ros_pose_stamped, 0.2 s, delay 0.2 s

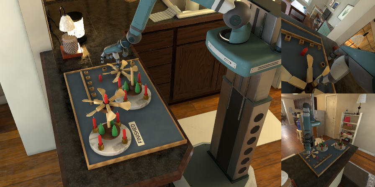R 515 -419 984, 10 -10 -99, 71 -69 14, 48, tips 15 4 125, 15 90 125, 6 44 75. Base. Camera 955 994 2008, -31 -70 -65, -91 41 -1
pose: {position: {x: 0.5145, y: -0.4191, z: 0.9838}, orientation: {x: 0.918, y: 0.390, z: 0.027, w: 0.066}}
gripper: {position: 0.0485}
thumb: {thumb_x: 0.0147, thumb_y: 0.0035, thumb_z: 0.1247}
index: {index_x: 0.0151, index_y: 0.0904, index_z: 0.1254}
middle: {middle_x: 0.0061, middle_y: 0.0437, middle_z: 0.0746}
base: {forward: 0.0000, left: 0.0000, turn_left: 0.000}

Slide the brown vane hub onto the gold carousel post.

pose: {position: {x: 0.5136, y: -0.4186, z: 0.9865}, orientation: {x: 0.918, y: 0.390, z: 0.028, w: 0.069}}
gripper: {position: 0.0496}
thumb: {thumb_x: 0.0148, thumb_y: 0.0031, thumb_z: 0.1247}
index: {index_x: 0.0151, index_y: 0.0906, index_z: 0.1253}
middle: {middle_x: 0.0061, middle_y: 0.0437, middle_z: 0.0747}
